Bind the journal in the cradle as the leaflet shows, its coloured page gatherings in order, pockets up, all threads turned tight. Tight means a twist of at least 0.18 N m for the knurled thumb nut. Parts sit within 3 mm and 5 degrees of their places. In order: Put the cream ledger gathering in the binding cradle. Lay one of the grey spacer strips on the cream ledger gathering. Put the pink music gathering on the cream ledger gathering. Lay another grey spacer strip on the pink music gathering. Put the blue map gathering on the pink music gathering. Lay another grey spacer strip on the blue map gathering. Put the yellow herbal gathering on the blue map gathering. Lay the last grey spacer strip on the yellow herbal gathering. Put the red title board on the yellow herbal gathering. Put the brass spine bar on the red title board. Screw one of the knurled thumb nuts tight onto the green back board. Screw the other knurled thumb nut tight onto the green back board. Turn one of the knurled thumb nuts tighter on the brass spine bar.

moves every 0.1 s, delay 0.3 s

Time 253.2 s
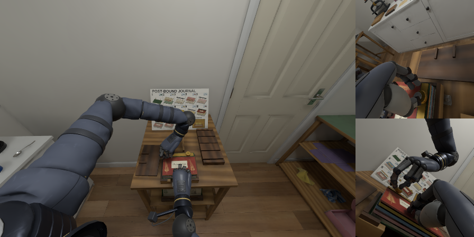C539 R503637323498569572498428569000t512549621i521549625m503553627r487546621l472549609e550636206 L491633346500600499580500560015t516460620i524431626m506431625r490459565l479461560e447554337

Lt496544502
Lt496546502i500499500m500499500
L506505506t497546502
L506502506t497546502
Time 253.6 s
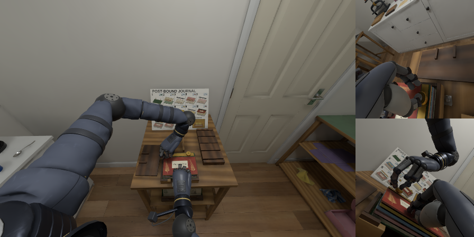C539 R503637323498569572498428569000t512549622i521549625m503553627r487546621l472549609e550636206 L491632346500600499580501560017t516463621i524431626m506431625r490460566l479461560e447554337

L506500506
L501497503t501496500
L499493501500495501500t502474501
L498495499500488500500t502472501
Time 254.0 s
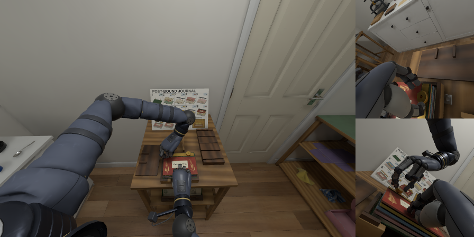C539 R503637323498569572498428569000t512549622i521549625m503553627r487546621l472549609e550636206 L492632346501600500580499560049t513494625i524430626m506430625r490460566l479461560e447554337

L499499500501472500500e491502500
L500500501501455500500t500493499
L500500501500445500500e471507496
L499500501499443500500
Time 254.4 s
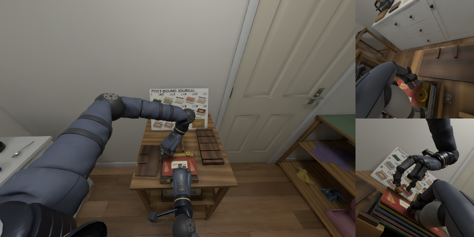C539 R503637323498569572499428569000t512549621i521549625m503553627r487546621l472549609e549635206 L492630346500600499575500566039t515484625i524430626m506430625r490460566l479461560e446554336

L499500501500443500500t500499500e458502490
L500500501500442500500
L500501500500442499500e453497484
L499502500500442499500
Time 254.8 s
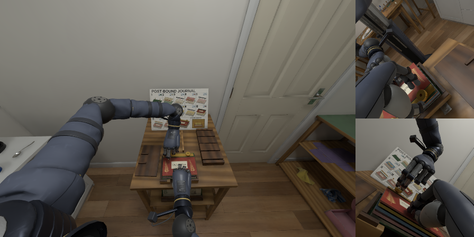C539 R503637323498569572498428569000t512549621i521549625m503553627r487546621l472549609e549635205 L492631346500600500508500600032t515477624i524430626m506430625r490460566l479461560e435557334

L498501500500444500500
Re499500500 L499502500501446500500e462489478
L500502499501454499500
L500500499501466499500
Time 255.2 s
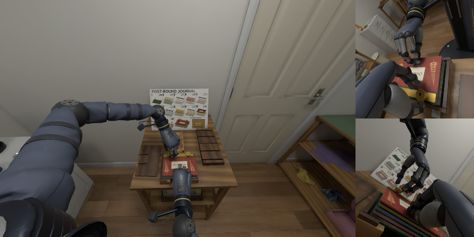C539 R503637323498569572498428569000t512549621i521549625m503553627r487546621l472549609e549635205 L492631346499600500428500569032t515477624i524430626m506430625r490460566l479461560e415556328

L500500499500474499500e493484494
L500501500500477500500
L500501500500477500500e499486498
L500501499500476500500e495499496
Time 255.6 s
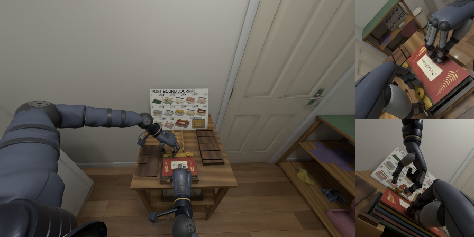C539 R503637323498569572498428569000t512549621i521549625m503553627r487546621l472549609e549635205 L492632346499600500400499508032t515477624i524430626m506430625r490460566l479461560e403552320

L500501499500476500500e490511494
L500501500500476500500e490521494
Re499500500 L500501501500476500500e491526494
L499501501500475500500
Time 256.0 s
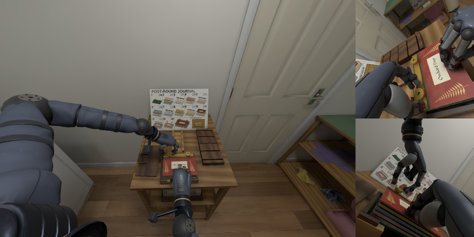C539 R503637323498569572498428569000t512549621i521549625m503553627r487546621l472549609e549635205 L491632346500600500404500473032t515477624i524430626m506430625r490460566l479461560e401547319

L500501501500469500500
L500501501500461500500
L501501500500454500500
L501502500501448500500
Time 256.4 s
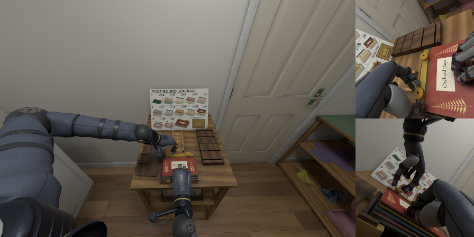C539 R503637323498569572498428569000t512549621i521549625m503553627r487546621l472549609e549635205 L491632346499600500420499440032t515477624i524430626m506430625r490460566l479461560e398556317

L501502500501444500500e546517526
L501502500500443501500
L501502500499442501500
L501503499499442501500e552507518
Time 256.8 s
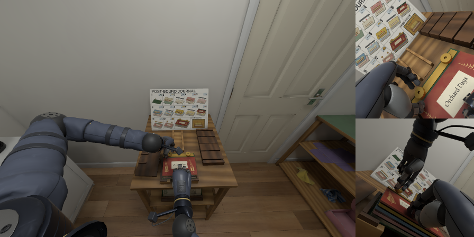C539 R503637323498569572498428569000t512549621i521549625m503553627r487546621l472549609e549635205 L491633346500600500476500403032t515477624i524430626m506430625r490460566l479461560e407564322

L501503499499442501500e551485518
L501502500499442501500e547472515
L501501500499449501500e538471510
L500501501499471501500e522479505
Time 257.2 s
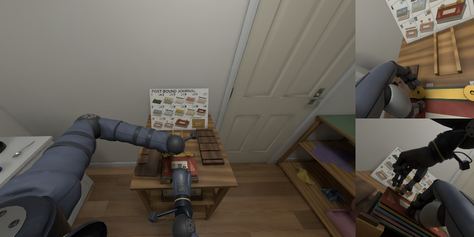C539 R503637323498569572498428569000t512549621i521549625m503553627r487546621l472549609e549635205 L492634346501600500559499419032t515477624i524430626m506430625r490460566l479461560e428570331

L499501501499491501500
hold
hold
hold
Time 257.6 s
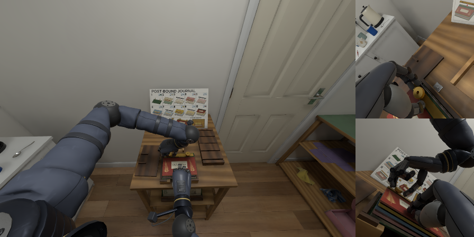C539 R502637323498569572499428569000t512549621i521549625m503553627r487546621l472549609e548635205 L492634346500600500597500475032t515477624i524430626m506430625r490460566l479461560e443560335

L501500501500501500500t500495500i500506500m500505500
L501501501500502500500
L500501501500503500500i500506500m500505500
L500500501500506500500t500496500i500507500m500505500
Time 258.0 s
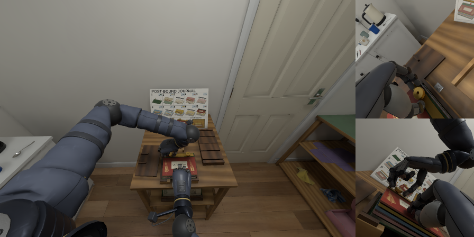C539 R503637323498569572499428569000t512549621i521549625m503553627r487546621l472549609e549635205 L492635346500600500597500476031t515476624i524430626m506430625r490460566l479461560e443560336

L500500501500514500500t500501500i500502499m500505500e496493500
L500500500500524500500m500505500
L500500500500538499500t501490497i499507497m500504498r500500499l500500499e485485499
L500500501500550499500t502480494i498513497m500508496r500500497l501500497
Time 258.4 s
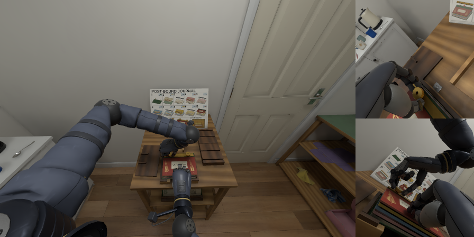C539 R503637323498569572499428569000t512549621i521549625m503553627r487546621l472549609e549635205 L492635346499600500595500468021t515472624i524437626m506436625r490460566l479461560e443559336

L500500501500555500500t503472490i497517495m499512494e467481494
L500500500500556500500r500500497
L500500500500556500500t502473490r500500497l501500497e451492485
Re502502502 L499499500500556500500i497516494
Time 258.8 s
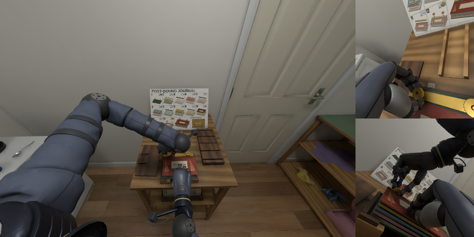C539 R503637323498569572499428569000t512549621i521549625m503553627r487546621l472549609e549635205 L492635346500600500557500418017t515471624i524438626m506439625r490460564l479461558e437553335

L499500500500556500500r500500497
L500500500500555500500r500499497l500500498
L500500500499553499500e477479484
L500501499499550499500
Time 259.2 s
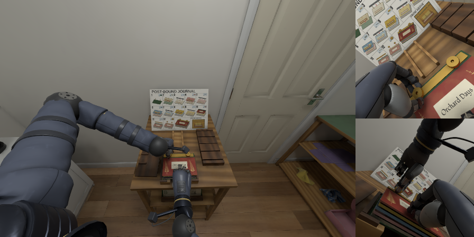C539 R503637323498569572498428569000t512549621i521549625m503553627r487546621l472549609e549635205 L492635346499600500476500403016t515470624i524438626m505439625r490460561l479461555e418549329

L499500500499538499500r499499498l500499498e510470500
L499500501499523500500e508483501
L500500501500515500500e504495501
L499500501500513500500r500499499l500499499e502499501
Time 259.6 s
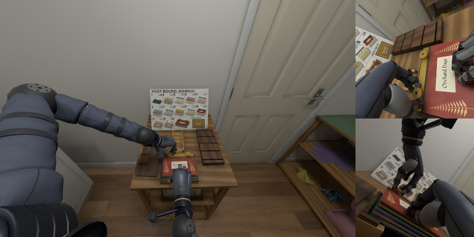C539 R503637323498569572498428569000t512549621i521549625m503553627r487546621l472549609e549635205 L492635346500600501415500448016t515470624i524438626m505439625r490459558l479461553e408540322

L500500501500513500500e501501501
L500500502500513500500
L500500501500514500500
L500500501500514500500e486527496
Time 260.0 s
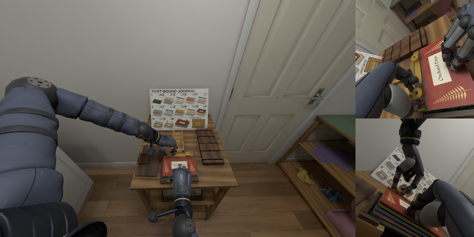C539 R503637323498569572498428569000t512549621i521549625m503553627r487546621l472549609e549635205 L492635346500600500405500470016t515470624i524438626m505439625r490458556l478459551e410536323

L500500501500518500500e487533496
L501500501500528501500e492539499
Re500498499 L501499501500534500500e501537502
L500500501500539499500
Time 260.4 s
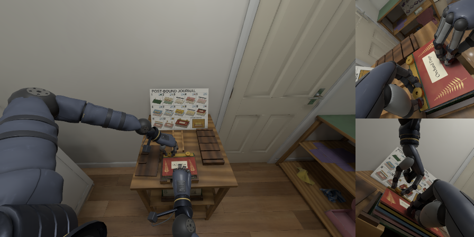C539 R503637323498569572498428569000t512549621i521549625m503553627r487546621l472549609e549635205 L492635346500600500400500491016t515470624i524438626m505440625r490458556l478459551e406543322

L500500501501548500500
L501500501501555500500e539508521
L501500501500556500500
L501499501500557500500e548502519
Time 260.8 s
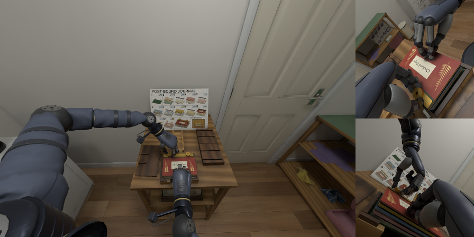C539 R503637323498569572498428569000t512549621i521549625m503553627r487546621l472549609e549635205 L492635346500600500410500544016t515470624i524438626m505439625r490458556l478459551e407558323

L501499501501557501500
L501500501501557501500t501474490i497517493m501510495r500499500l500499500e548493513
L501499500501557501500
L501499500501557501500e536491506
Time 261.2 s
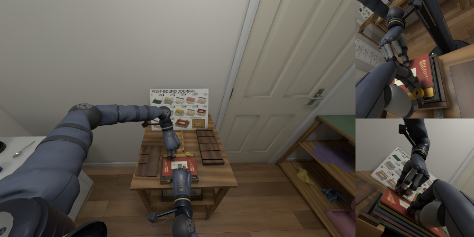C539 R503637323498569572498428569000t512549621i521549625m503553627r487546621l472549609e549636205 L492635346501600500474501597016t515470624i524438626m505439625r490458556l478459551e425561331

L501499501501557501500e531488504
L500499501501548501500
L501499501501526501500
L501499501501508500500
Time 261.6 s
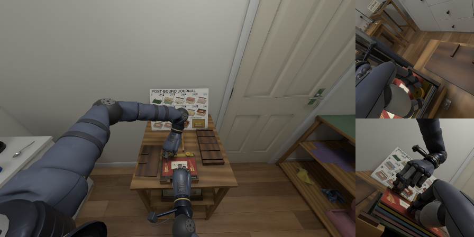C539 R503637323498569572498428569000t512549621i521549625m503553627r487546621l472549609e549635205 L492635346501600499556500583017t515470624i524438625m507439625r490457556l478458551e442558335

hold
hold
L500499501501499500500t500484495i498511497m499506498
L500499501501496500500t500497500i500502500m500501500
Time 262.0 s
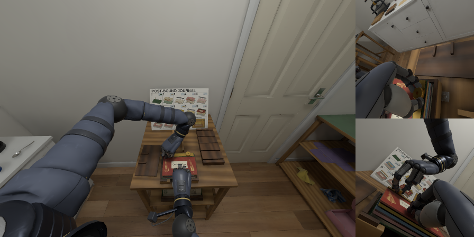C539 R503637323498569572499428569000t512549621i521549625m503553627r487546621l472549609e549635205 L492634346500600499580500560017t515470624i524438625m507439625r490457556l478458551e448556336

L500499501501491500500t500501500i500499500m500499500
L500499500500484500500t501503500i500498500m501498500
L501498501500467500500t501503499i499497499m500497499e489502499
L501497501500451500500t501505499i499494499m500494499r500501501l500501501
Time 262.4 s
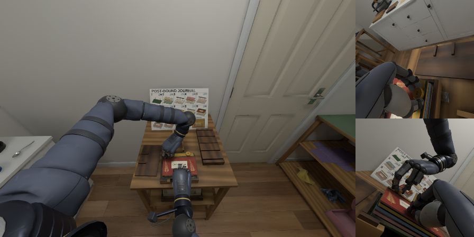C539 R503637323498569572499428569000t512549621i521549625m503553627r487546621l472549609e549635205 L492634346500600500577500563019t515471624i524437626m506438626r490457556l478458551e447556336

L499498501500444500500t500504500i499494499r500501504l500500503e469504496
L498500501500443500500t500502501l500501504
L499500501500443500500i500499501r500501507e457501490
L499500500500443499500l501502505
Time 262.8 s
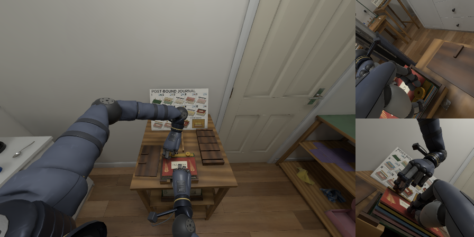C539 R502637323498569572498428569000t512549621i521549625m503553627r487546621l472549609e549635205 L493634346500600500531500595028t515475624i524432625m507433625r490458557l478459552e442558335

L499500500500443499500i500501500r500501505l501502503e451498482
L499500500500443500500l501501503
L499500500500446500500m500500501e460490480
L499501500501449499500l500500501
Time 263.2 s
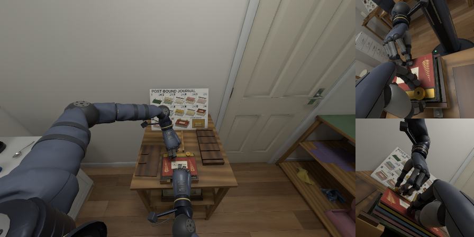C539 R503637323498569572498428569000t512549621i521549625m503553627r487546621l472549609e549636205 L492634347500600500447500585032t515477625i523430626m507431625r490459564l478460557e424559331

L500500500501458499500l500500501
L500499499500469499500
L500500499500474500500e496484496
L500501500500475500500
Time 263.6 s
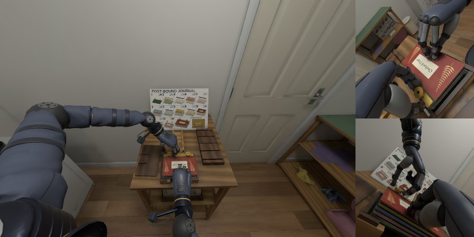C539 R503637323498569572498428569000t512549621i521549625m503553627r487546621l472549609e549635205 L492634347500600500402500521031t515476625i523430625m507430626r490460566l479461559e406555323

L500500499500476500500e497493497
L500500499499476500500e492505495
L499501500500475500500
L499500501500474500500
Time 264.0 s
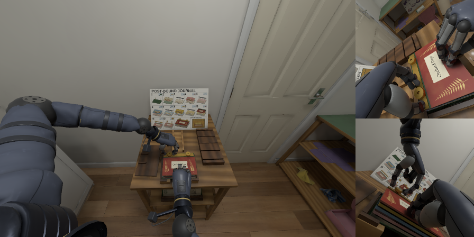C539 R503637323498569572499428569000t512549621i521549625m503553627r487546621l472549609e549635205 L492634347500600501402500481031t515476625i523430625m507431626r490460566l478461559e402548320

L500500501500474500500
L500500501500469501500
L500500500500461500500
L501500500501455500500e520515514
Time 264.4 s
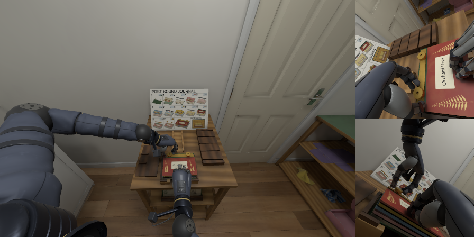C539 R503638323498569572498428569000t512549621i521549625m503553627r487546621l472549609e549635205 L492634346500600500416500446031t515476625i523430625m507431626r490460566l478461559e400553318

L501500501501449500500
L501500501500445500500e543517524
L501501500500443500500
L501500500500442501500e552517521
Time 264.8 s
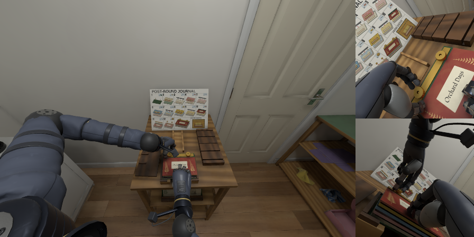C539 R503637323498569572498428569000t512549621i521549625m503553627r487546621l472549609e549635205 L492634346500600500462500407031t515476625i523430625m507431626r490460566l478461559e403560320

L501501499499442501500e551512517
L501502499499443501500e550497515
L501503499499443501500e548478514
L501502500499446501500e542469511
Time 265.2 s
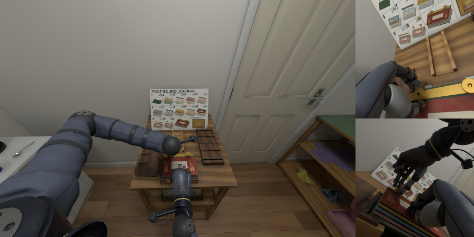C539 R503637323498569572498428569000t512549621i521549625m503553627r487546621l472549609e549635205 L492634346501600500546500411031t515476625i523430625m507431626r490460566l478461559e422567330

L501501501499466501500
L500500501499488501500
Le501497500
Re502498501
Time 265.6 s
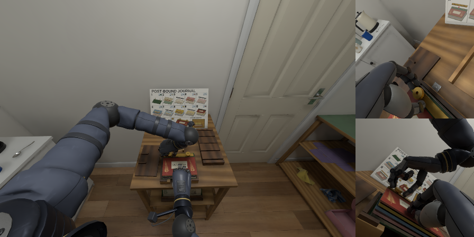C539 R502637323498569572499428569000t512549621i521549625m503553627r487546621l472549609e549635205 L492634346500600501596500471031t515476625i523430625m507431626r490460566l478461559e441561335

hold
hold
hold
hold
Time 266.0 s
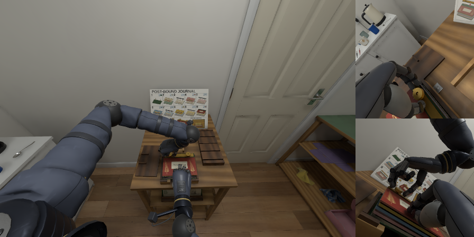C539 R503637323498569572498428569000t512549621i521549625m503553627r487546621l472549609e549635205 L492635346500600500597500476031t515476625i523430625m507431626r490460566l478461559e444560336

Lt500494500i500504500m500506500e503493501
Re500500500
L501499500499501500500t500494500i500504500m500506500
L500500501499505500500t500495499i500504500m500506499e501493500
L499501500500518500500t500500499i500504500m500501499
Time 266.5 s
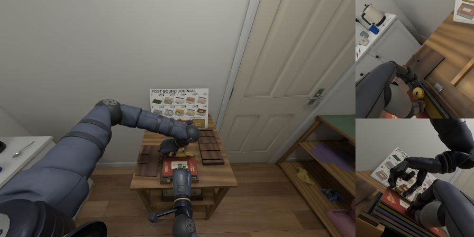C539 R503636323498569572499428569000t512549621i521549625m503553627r487546621l472549609e549635206 L492634346500600500597500476030t515476625i523431625m507432626r490460566l478461559e444558336

Re500500500 L500501500500533499500i500505500e490487499
L500500500500540499500t500492498i500503499m499505498
L500500501500542500500t502476493i499510497m499513496r500500498l501500498
L500500501500543500500t503469489i498514495m499516494r500500497
